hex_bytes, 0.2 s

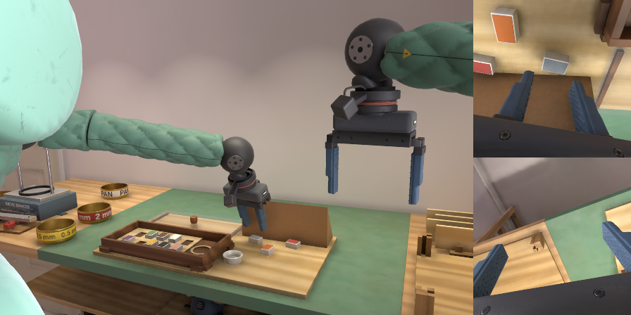R 202 171 583, 0 100 0, -84 0 55, 110. L 35 370 980, 21 94 27, -79 0 62, 42. Camera 437, -1 19 98, 100 3 0

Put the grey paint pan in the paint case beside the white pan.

80080080080080080000084B8008B68008008009DB
